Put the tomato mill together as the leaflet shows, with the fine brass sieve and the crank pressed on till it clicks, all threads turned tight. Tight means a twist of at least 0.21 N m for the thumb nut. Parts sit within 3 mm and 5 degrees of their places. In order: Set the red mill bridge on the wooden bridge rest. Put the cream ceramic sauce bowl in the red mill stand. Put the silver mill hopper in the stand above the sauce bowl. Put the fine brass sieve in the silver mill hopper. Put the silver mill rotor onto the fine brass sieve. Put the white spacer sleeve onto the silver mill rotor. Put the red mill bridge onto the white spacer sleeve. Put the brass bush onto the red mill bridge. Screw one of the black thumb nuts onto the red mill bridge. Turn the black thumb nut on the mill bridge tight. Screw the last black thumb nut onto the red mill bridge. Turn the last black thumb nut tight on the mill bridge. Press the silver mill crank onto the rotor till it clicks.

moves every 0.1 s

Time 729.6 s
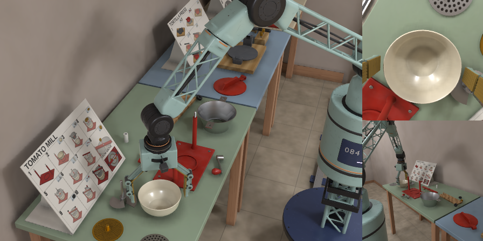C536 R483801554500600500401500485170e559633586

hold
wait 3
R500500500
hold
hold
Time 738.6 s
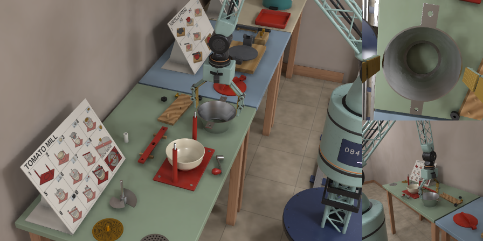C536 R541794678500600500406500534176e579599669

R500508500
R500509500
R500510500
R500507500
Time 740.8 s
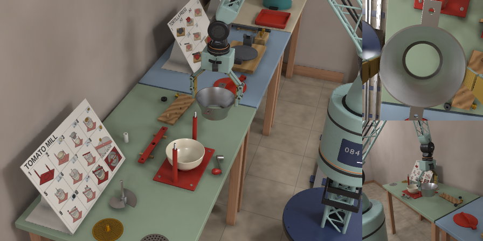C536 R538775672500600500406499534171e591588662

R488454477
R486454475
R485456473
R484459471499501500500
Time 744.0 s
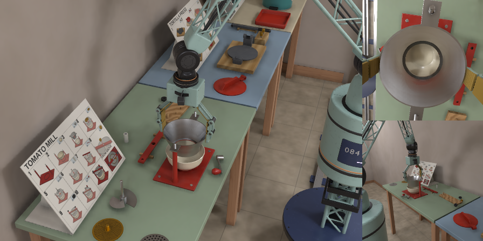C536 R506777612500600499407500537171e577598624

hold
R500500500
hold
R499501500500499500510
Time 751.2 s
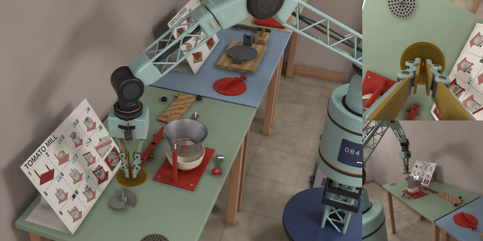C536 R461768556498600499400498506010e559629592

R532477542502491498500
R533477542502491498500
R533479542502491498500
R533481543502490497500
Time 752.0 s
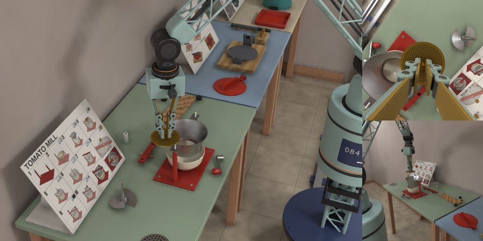C536 R490754591498600499402498479010e580598613

R535502545502491498500
R534508544502491498500
R528521537502491498500
R520533527502490498500
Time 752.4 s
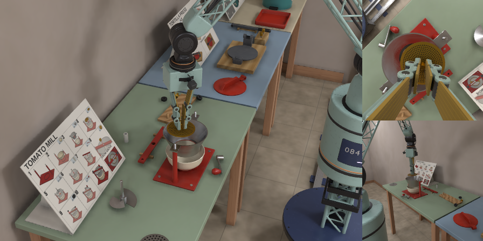C536 R503760608498600499406498466010e586591623

R513535518502492498500
R508527511501495499500
R504513505501498500500
hold
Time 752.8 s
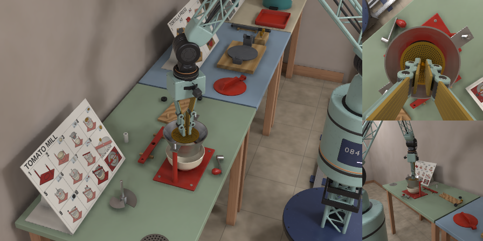C536 R506769612500600500408500460010e582595624

hold
hold
R500509501
R500517501
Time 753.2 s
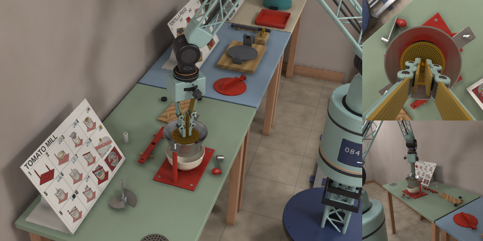C536 R506772612500600501408500460010e581595624

R499521500
R500517500
R500514500
R500511500
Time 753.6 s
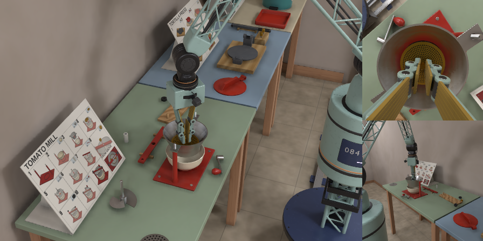C536 R506779612500600501408501460010e576600623

R500507500
R500506500
R500507500
R500509500
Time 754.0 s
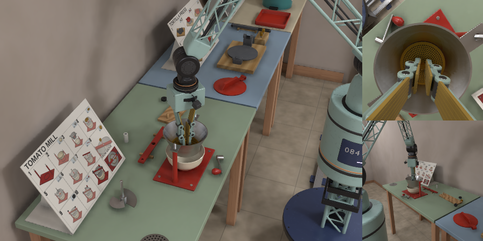C536 R506782612500600501408500460010e574601623

R500509500
R500507500
hold
hold
hold
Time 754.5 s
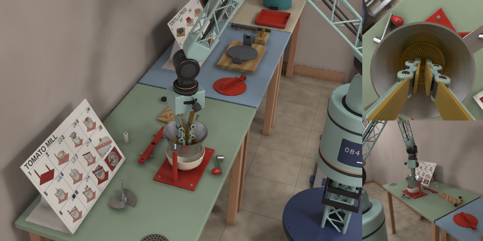C536 R506784612500600501408500460010e573603622

R500501500500500500523
hold
hold
hold
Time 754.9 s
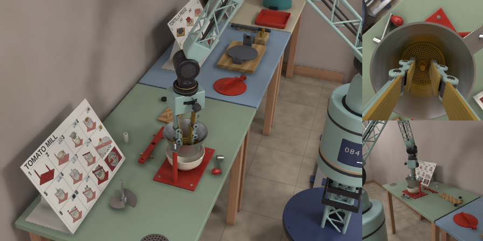C536 R506784612500600501408500460034e573603622

hold
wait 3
R500489500
R500477500
R500462500500499500500
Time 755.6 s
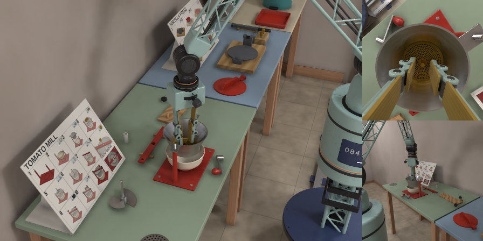C536 R506780612500600501408500460034e575600623

R497456497500498499511
R488456489500497499500
R477463479500496499500
R467477470500495499500
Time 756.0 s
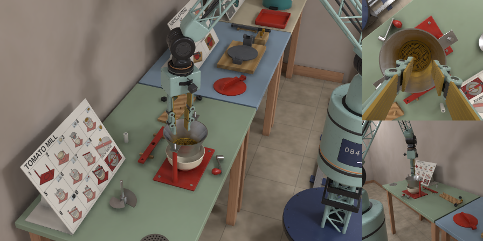C536 R499761606500600501411500455045e583593622

R462486465500495499500
R460494464500495500500
R460496463499495500500
R460500463499496501500
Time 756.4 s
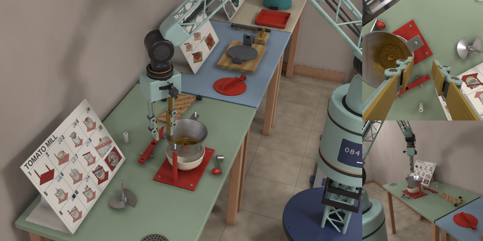C536 R483757591501600501414502449045e576602614

R460506463499496501500
R461513463499495502500
R461518464499495502500
R462522465499495502500
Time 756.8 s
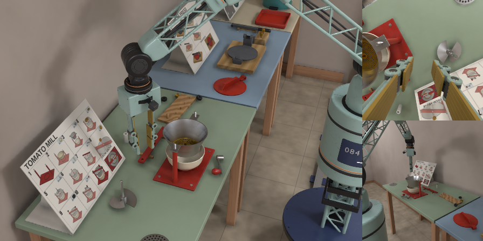C536 R467762577502600501417502444045e564616606

R463524466499496502500
R464525467498496502500
R467524469498496502500
R474519476498496503500
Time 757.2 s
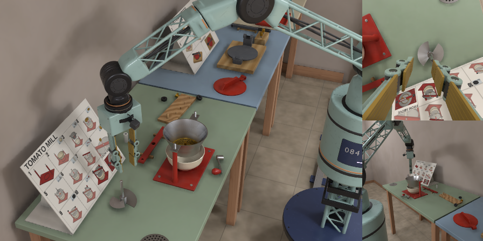C536 R452771564502600501421503439045e553635597

R482514483
R491507491
R497504496499500502500
hold
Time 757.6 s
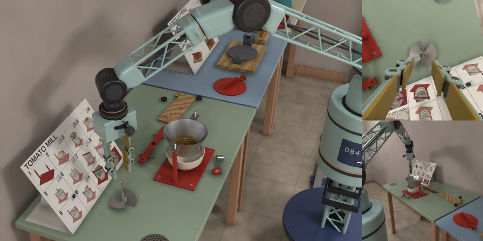C536 R449773561501600500422501438045e550641595

R500500500
R500502500
R500509500
R499518500
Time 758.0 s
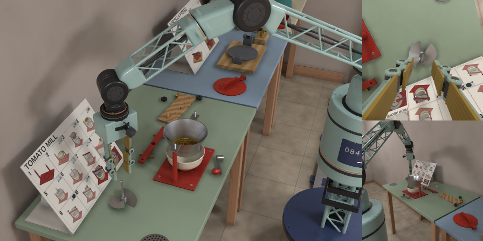C536 R449776561500600500422500438045e551641595

R499524500
R500524500
R500522500
R499519500
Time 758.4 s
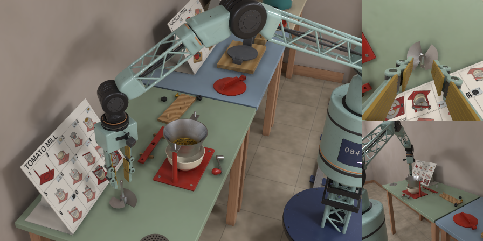C536 R449785561500600500422500438045e548646594

R500516500
R500513500
R500506500
hold
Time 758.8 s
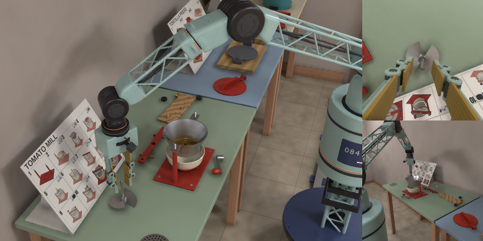C536 R449790561500600500422500438045e547649594

hold
R500500500
R500501500500500500460
R500500500500500500460
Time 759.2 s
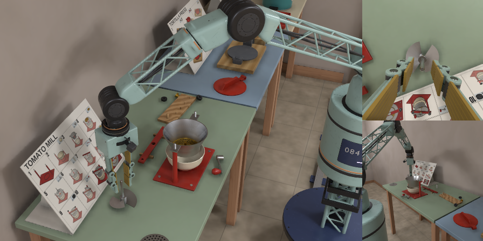C536 R449790561500600500422500438037e547649594

R500500500500500500460
R501500500500500500470
hold
R500500500
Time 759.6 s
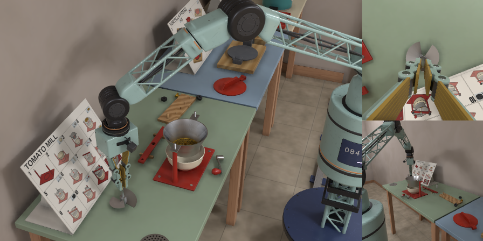C536 R449790561500600500422500438009e547649594

hold
hold
R500491500
R501480501
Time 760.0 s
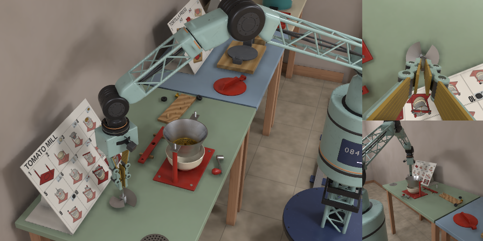C536 R449788561500600500422500438008e547648594

R505467505500503500500
R510461509500507500500
R517458516500512499500
R523457521500516499500
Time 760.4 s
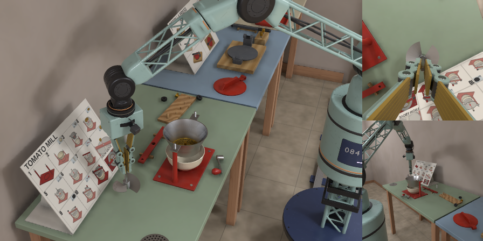C536 R454772565498600500414498448008e554635597

R526459524500517498500
R527458525501518498500
R527458525501518498500
R527459524501518497500
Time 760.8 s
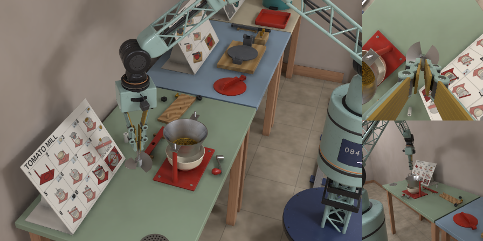C536 R465755576497600499404497472008e565615605

R527459524501518497500
R526460525501518497500
R526466525501518498500
R526474524501517498500
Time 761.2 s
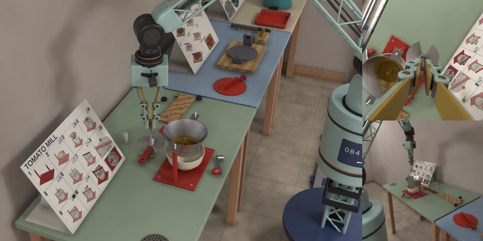C536 R477739586498600499400498498008e577600612

R526485523501517498500
R526492524501518498500
R526498525500519498500
R528499525500519498500
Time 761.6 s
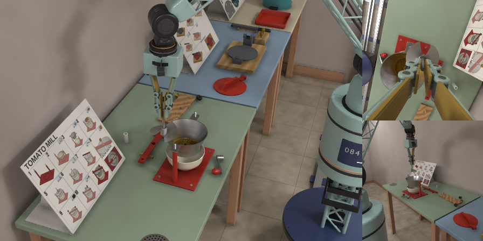C536 R488736596499600499403499525008e587591618

R528500526501518498500
R528502526501518498500
R526507524501518499500
R524512521501517499500
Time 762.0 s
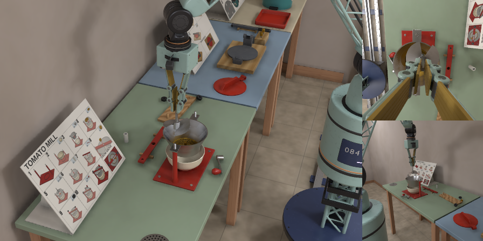C536 R499738606498600499413499549008e594585623

R520523518501514499500
R516532515501511498500
R511530510500508499500
R507522506
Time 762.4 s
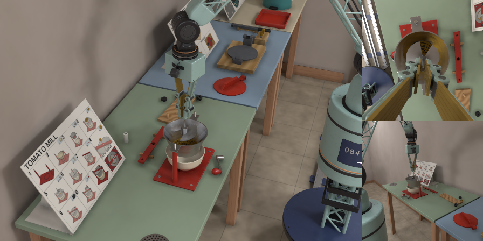C536 R506750612500600500422500562008e592586626

R504511503501502500500
hold
hold
hold
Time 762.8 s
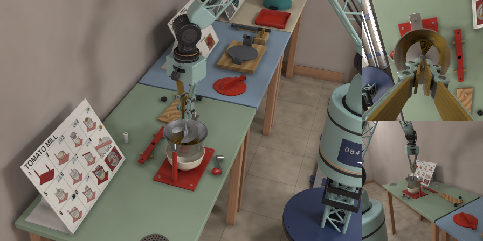C536 R506752612500600501422499563008e591587625

R500507500
R500515500
R500517500
R501513500
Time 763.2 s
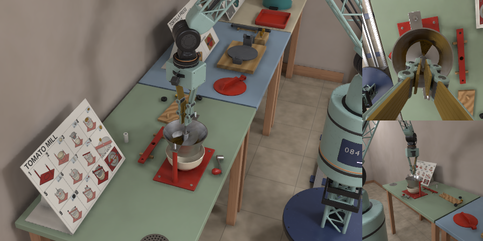C536 R506758612500600501422500563008e588589625

R501509500
R500508500
R499505500
R499505500
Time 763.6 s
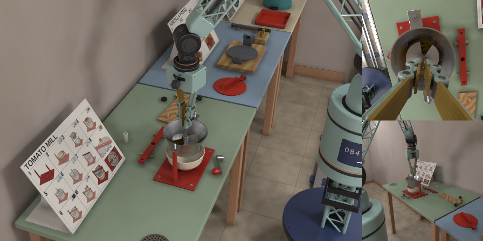C536 R506761612500600501422499563008e587590625

R500509500
R500513500
R500512500
R500507500
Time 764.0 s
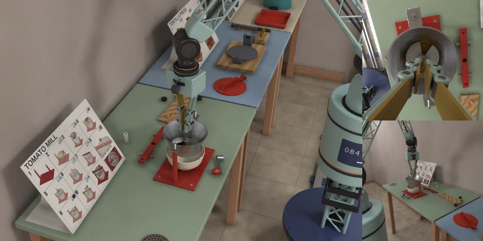C536 R506765612500600501422500563008e584593624

R501502500
hold
hold
hold
R500501500500500500527
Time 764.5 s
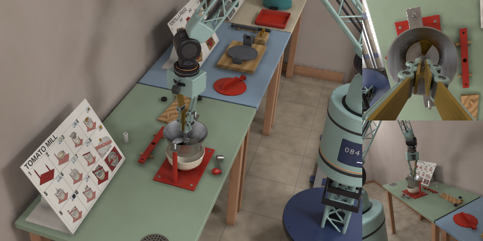C536 R506766612500600501422499563008e584593624

hold
hold
hold
hold
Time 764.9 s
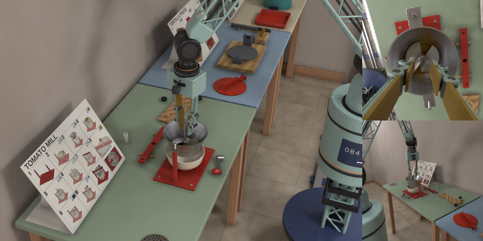C536 R506766612499600501422499563036e584593624

hold
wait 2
R500490500
R499479501500499500513
R493467505
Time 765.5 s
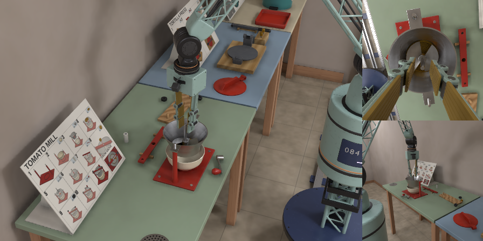C536 R506762612499600501422499562038e586591625

R484465509
R471477517
R461495523
R454511527500499499500
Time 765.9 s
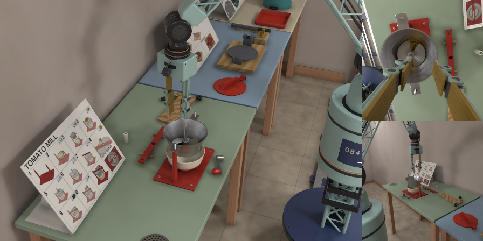C536 R496752618499600500422499562049e585591629

R455515527
R457519526
R458523525
R459526524500499502500
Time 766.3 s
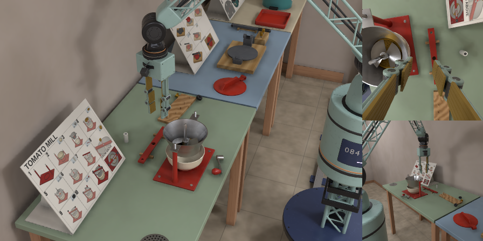C536 R478759629502600500421501561049e571604635

R460529524
R462532523
R464534522
R465535521501499502500
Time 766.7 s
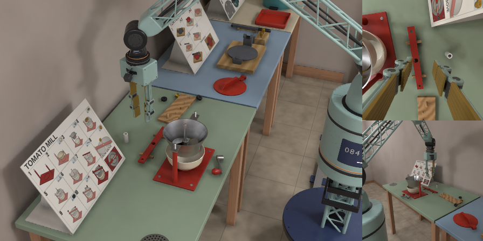C536 R464770638502600499420502560049e557619640

R465536520
R466535520
R469533518
R475526514
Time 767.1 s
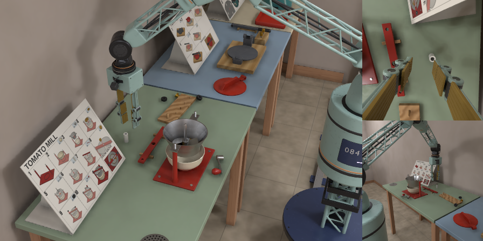C536 R450784647503600500420502560049e545637645

R483518510
R492509505500499503500
hold
R500501500
